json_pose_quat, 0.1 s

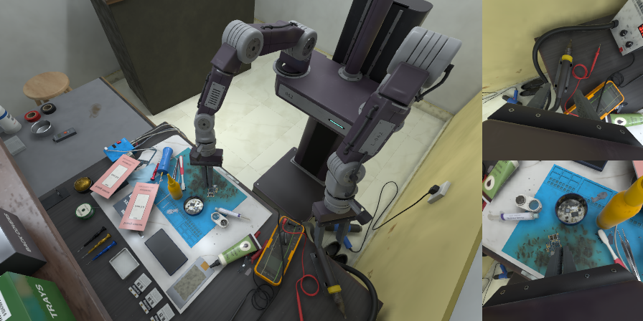R 566 -140 28, 28 25 -93, 66 -75 0, 6. L 474 299 130, 21 31 -93, 83 -56 0, 56. Camera 805 249 837, -41 -38 -83, -70 72 2
{"right": {"position": [0.566, -0.140, 0.028], "rotation": [0.068, -0.920, -0.344, -0.176], "gripper": 0.006}, "left": {"position": [0.474, 0.299, 0.130], "rotation": [0.089, -0.867, -0.459, -0.171], "gripper": 0.056}}

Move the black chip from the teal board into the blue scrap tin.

{"right": {"position": [0.567, -0.140, 0.029], "rotation": [0.067, -0.920, -0.344, -0.177], "gripper": 0.008}}
